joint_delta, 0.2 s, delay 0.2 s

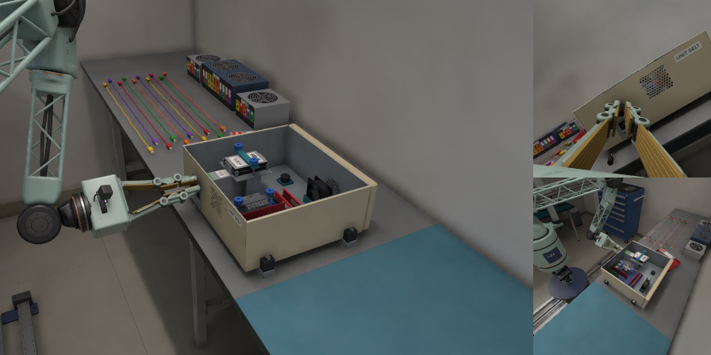R joints -56 73 139 -120 107 67, 603 353 900, 100 1 -1, 0 -77 -64, 12. Torso joints 149. Base. Camera 282 -554 1512, 44 73 -52, 87 -49 5

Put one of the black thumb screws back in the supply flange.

R502508495506502868495 B500500500
